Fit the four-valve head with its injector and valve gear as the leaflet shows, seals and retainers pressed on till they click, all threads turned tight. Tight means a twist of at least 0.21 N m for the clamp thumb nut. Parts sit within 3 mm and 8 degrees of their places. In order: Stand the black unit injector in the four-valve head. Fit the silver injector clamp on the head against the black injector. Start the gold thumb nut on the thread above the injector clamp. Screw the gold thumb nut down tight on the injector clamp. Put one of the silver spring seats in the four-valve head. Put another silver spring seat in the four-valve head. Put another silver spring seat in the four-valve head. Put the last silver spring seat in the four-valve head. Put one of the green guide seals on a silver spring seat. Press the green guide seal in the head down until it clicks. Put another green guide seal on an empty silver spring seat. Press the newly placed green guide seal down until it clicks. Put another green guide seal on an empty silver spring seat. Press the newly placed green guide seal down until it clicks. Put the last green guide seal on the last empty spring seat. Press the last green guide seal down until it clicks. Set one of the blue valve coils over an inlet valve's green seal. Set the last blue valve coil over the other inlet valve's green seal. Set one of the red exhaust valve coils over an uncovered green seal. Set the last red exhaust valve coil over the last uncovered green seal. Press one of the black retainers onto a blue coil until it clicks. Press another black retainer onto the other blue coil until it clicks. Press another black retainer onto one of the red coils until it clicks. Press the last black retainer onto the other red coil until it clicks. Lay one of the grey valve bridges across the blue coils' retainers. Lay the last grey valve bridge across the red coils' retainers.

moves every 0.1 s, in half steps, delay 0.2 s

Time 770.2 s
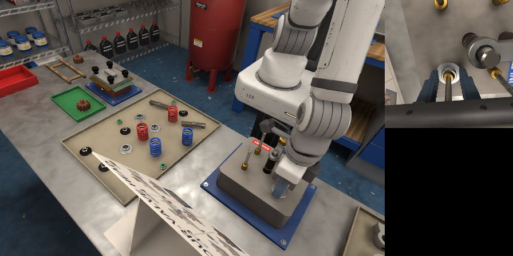C543 R560617324500600500565500576033e570480373

R499426498
R500406500
R495400504500500500504
R478422519
R456456535
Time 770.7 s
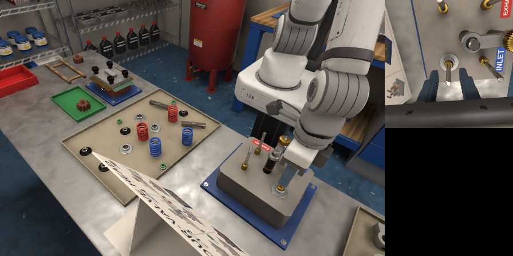C543 R560600324500600500565500576033e573471387

R433492556
R415512571
R405524582
R401526583
R400526586
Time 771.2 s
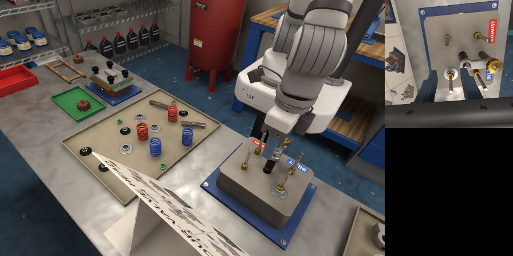C543 R544593337501600500565500576037e567468397

R400524584
R400526584
R400526584
R400526586
R400526586
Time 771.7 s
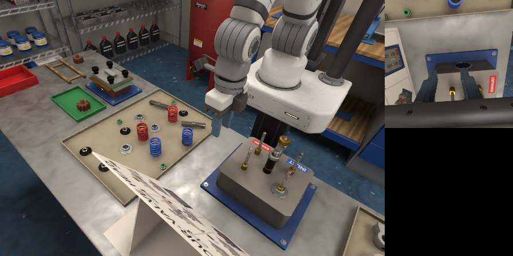C543 R518600359501600499565500576037e555469403

R400526586
R400526584
R400526584
R400526584
R400526584
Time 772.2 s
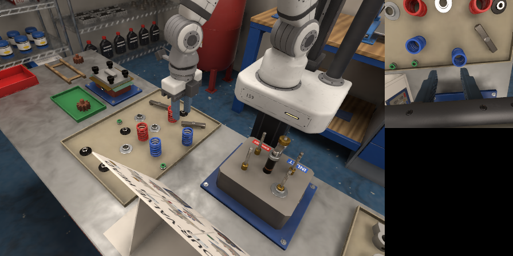C543 R492606381501600499565500576037e538474409

R400526584
R403526583
R410530578
R429538558
R455546536
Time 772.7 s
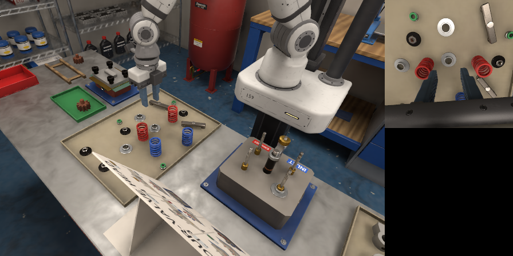C543 R466613403501600499565500576037e521484418

R479540516
R494530507
R499514503
R500506500
hold
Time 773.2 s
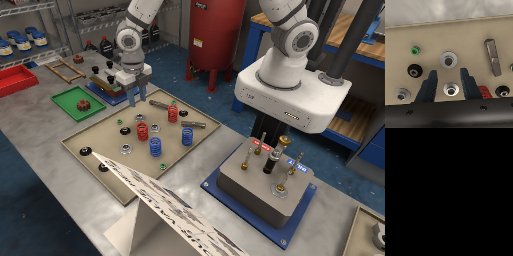C543 R458622409501600499565500576037e513490419

hold
R500506500
R500518500
R499536498
R499550498
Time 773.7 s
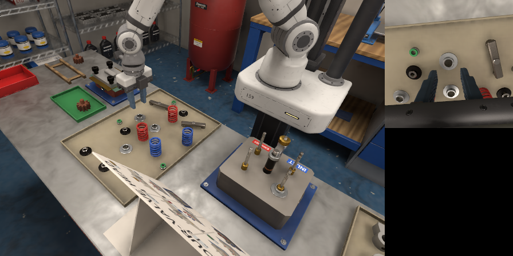C543 R458624409501600500565500576037e512491419

R501552497502500499500
R502546499
R500534500
R501522502
R501510502
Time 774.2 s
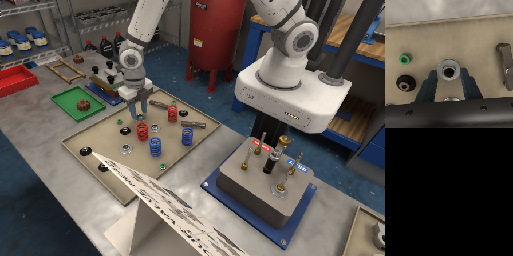C543 R458636409501600500565499576037e505499417

hold
R500500500
hold
R500500500500500500463
hold
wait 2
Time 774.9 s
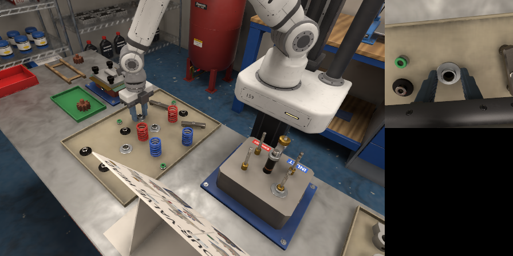C543 R458638409501600500565499576030e505500417

hold
hold
R500498500
R500488500
R502472499
R507450497
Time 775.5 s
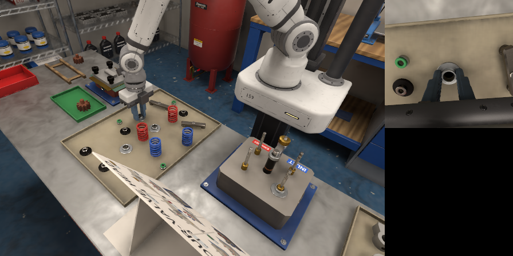C543 R458637409501600500565499576023e505499417

R517434490
R542434472
R573444452500500500500
R595452438
R606456433
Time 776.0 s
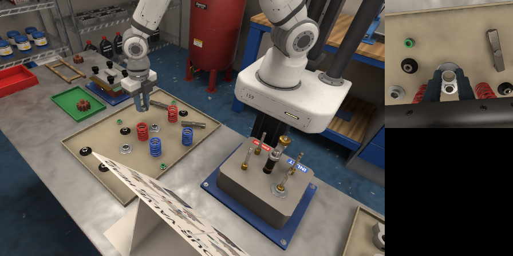C543 R467622404500600500565499576023e517487415

R608458432
R609458430
R609460430
R609460430
R609458430
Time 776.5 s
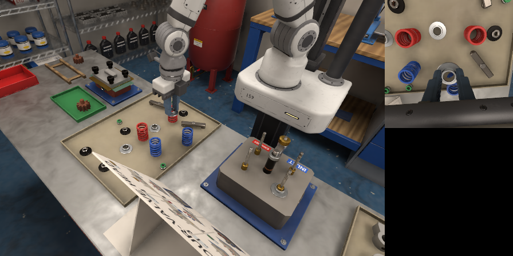C543 R495611386500600501565499576023e539474408

R609458430
R609458430
R609458430
R611458429
R610460427
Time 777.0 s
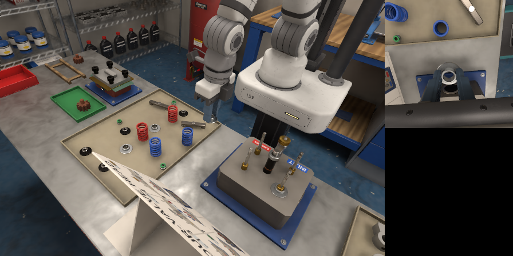C543 R524600368500600501565499576023e561466407

R608460428
R609458430
R611458429
R609460430
R598474434
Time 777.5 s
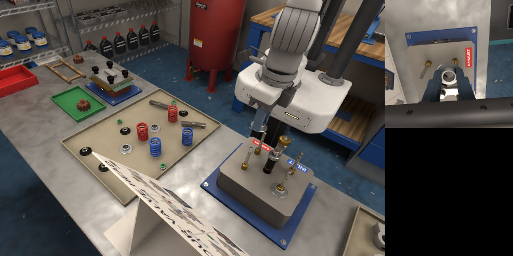C543 R552590350500600501565499576023e575464409

R585490445
R557518461
R531542477
R511546491
R503534497
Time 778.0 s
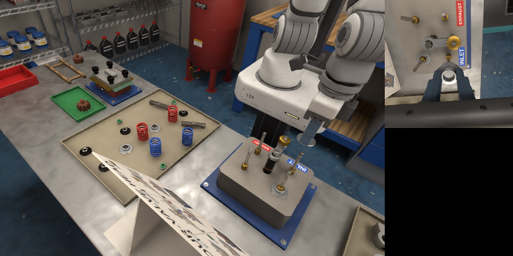C543 R571590339500600501565499576023e579465402

R502516499
hold
R500500500
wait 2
R500502500
R499506498498500501500
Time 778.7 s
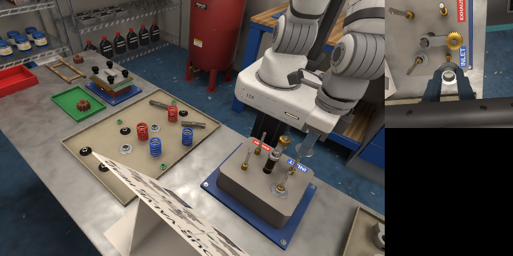C543 R571595338500600501565499576023e579466398

R497514499
R500524500
R501542502
R500556500
R500558500
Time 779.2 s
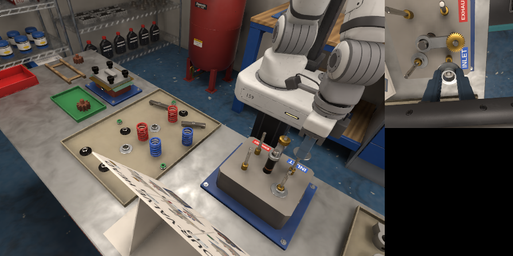C543 R571601338500600500565500576023e578468394

R500552500
R501540502
R500528500
R500522500
R500522500
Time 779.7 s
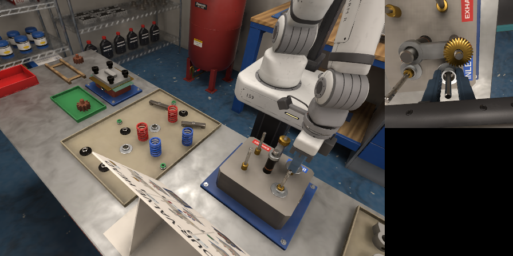C543 R571613338500600500565500576023e577473383

R500522500
R500518500
hold
R501502502
hold
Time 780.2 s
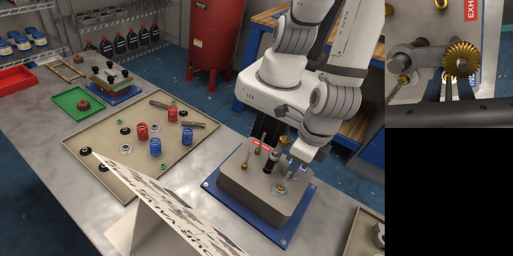C543 R571618338500600500565500576023e576476379

hold
hold
R500500500500500500510
hold
hold
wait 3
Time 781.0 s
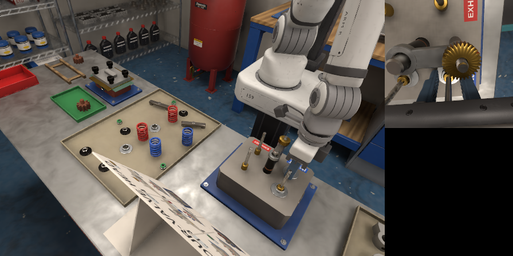C543 R571618338500600500565500576033e576476379

R500488500
R500472500
R500446500
R500424500
R500400500
R496388502500500500504
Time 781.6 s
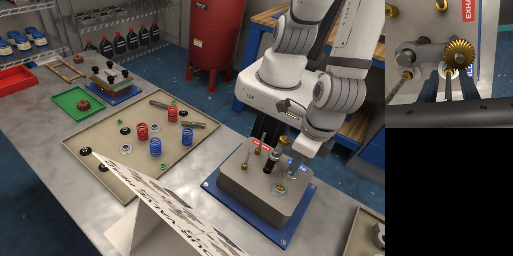C543 R571610338500600500565500576033e577471388

R478402505
R456434513
R424478521
R399512528
R383532532
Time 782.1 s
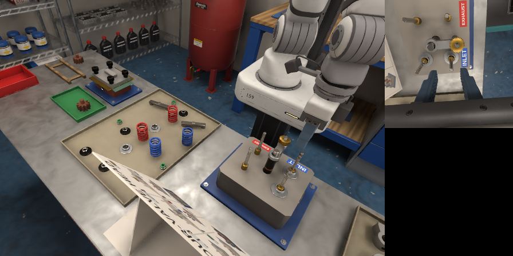C543 R565587340500600499565500576037e577464406

R378540535
R378542535
R378542535
R376542536
R376542536
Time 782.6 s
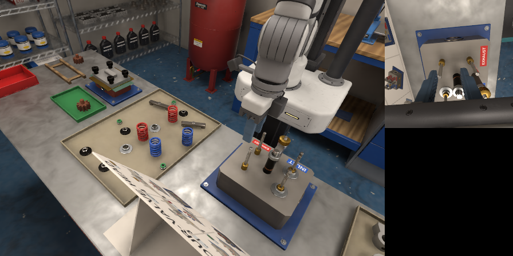C543 R534596348501600500565500576037e563468400

R376542536
R378542535
R376542536
R376542536
R376542536
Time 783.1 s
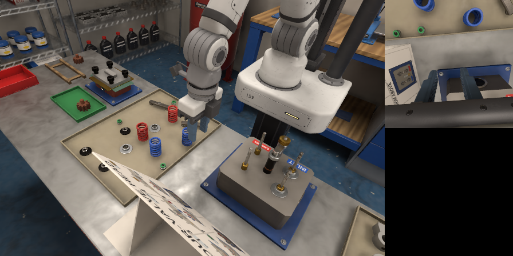C543 R502606357501600499565500576037e542476396

R378542535
R379542534
R381542533
R395536529
R415530525
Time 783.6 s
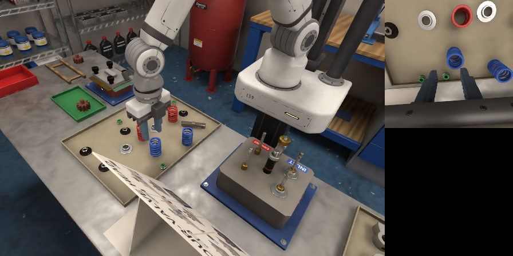C543 R470616366501600499565500576037e521490397

R442520517
R465512511
R485506505
hold
hold
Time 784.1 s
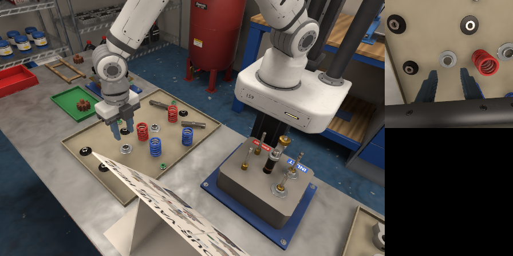C543 R453622370501600499565500576037e512498398

hold
R502508499
R501518497
R501536497
R502550499
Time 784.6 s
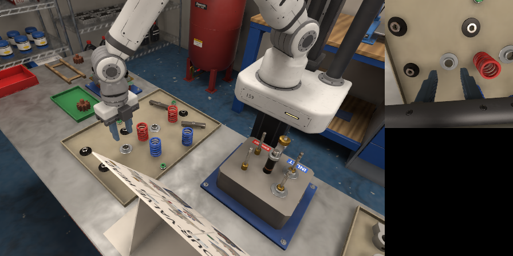C543 R453624370500600499565500576037e511499398

R503552501
R502546499
R500534500
R500522500
R500510500
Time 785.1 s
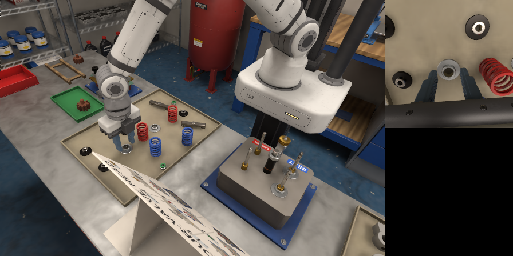C543 R453636370500600500565500576037e507506396

hold
hold
hold
R500500500500500500463
hold
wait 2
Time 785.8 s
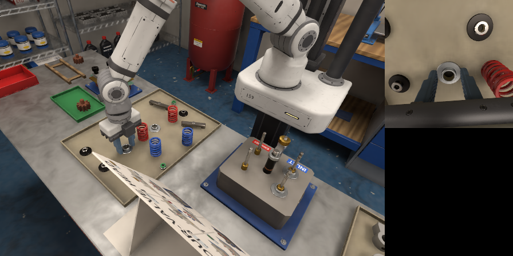C543 R453638370500600500565500576035e506507395

hold
hold
R501492502
R501482502
R500462500
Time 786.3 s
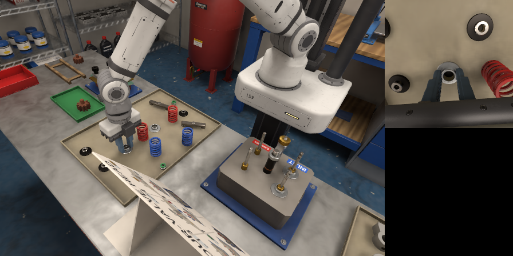C543 R453637370500600500565500576023e506507395

R502440499
R515420495
R536410488
R564418476
R593438467
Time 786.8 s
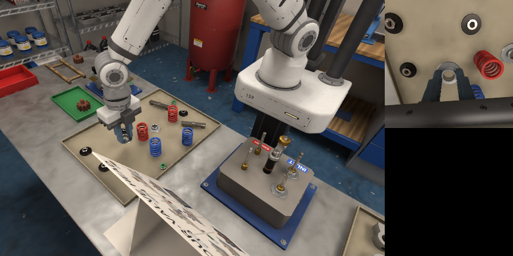C543 R457621369500600499565501576023e515495398

R612456461
R619462458
R619464458
R619464458
R619464458
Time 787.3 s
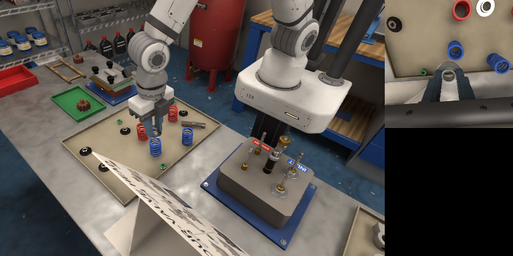C543 R485608359500600500565500576023e535480396

R619464458
R619466458
R619466458
R617464459
R614466460
